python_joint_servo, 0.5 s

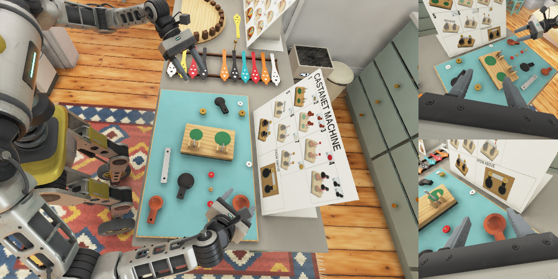R joints 14 40 -2 87 -104 58 -45, 549 -329 82, 66 49 -57, 60 -80 0, 73. L joints 38 40 -31 114 -108 65 -14, 487 87 213, 41 -71 -57, -86 -50 0, 61. Torso joints 445. Base. Camera 367 -435 745, 18 44 -88, 97 -24 8
right.servo_j([0.251, 0.701, -0.030, 1.512, -1.808, 1.007, -0.788])
right.gripper.move(0.073)
left.servo_j([0.659, 0.693, -0.543, 1.983, -1.884, 1.141, -0.248])
left.gripper.move(0.061)
torso.move(0.445)
base.move(0.000, 0.000, 0.000)

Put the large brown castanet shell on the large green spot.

right.servo_j([0.268, 0.673, -0.050, 1.431, -1.804, 0.973, -0.850])
left.servo_j([0.659, 0.693, -0.543, 1.982, -1.883, 1.141, -0.249])
